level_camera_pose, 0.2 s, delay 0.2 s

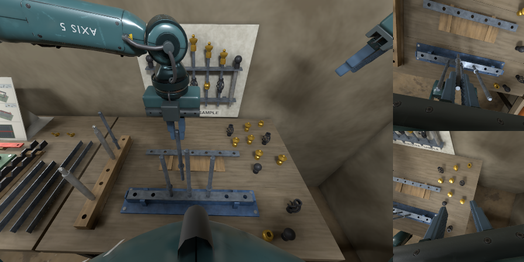R 376 144 379, -18 91 37, 91 0 42, 44. L -48 270 276, 0 100 1, 100 0 -3, 11. Base. Head 0 43. Camera 563, 0 69 73, 100 0 0
R594536345482591537591500542044 L488567319500600501600500497011 B500500500 E500500

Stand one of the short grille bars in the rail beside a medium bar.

L511568318500600501600500497000
